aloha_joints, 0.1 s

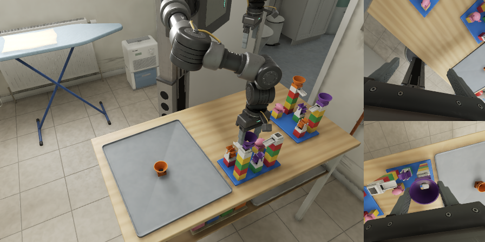R joints 97 54 -112 93 -73 3 -21, 513 -444 251, 0 0 -100, -51 -86 0, 59. L joints 122 -4 -97 126 -63 20 -137, 316 -12 412, 0 0 -100, 0 -100 0, 110. Torso joints 920. Base. Camera 657 -1144 953, -39 62 -68, 85 53 1
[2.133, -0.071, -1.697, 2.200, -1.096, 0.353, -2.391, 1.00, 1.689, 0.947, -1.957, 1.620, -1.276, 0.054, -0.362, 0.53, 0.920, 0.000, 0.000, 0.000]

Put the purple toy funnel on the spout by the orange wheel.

[2.133, -0.073, -1.697, 2.198, -1.096, 0.354, -2.391, 1.00, 1.664, 0.943, -1.959, 1.604, -1.255, 0.045, -0.363, 0.46, 0.920, 0.000, 0.000, 0.000]
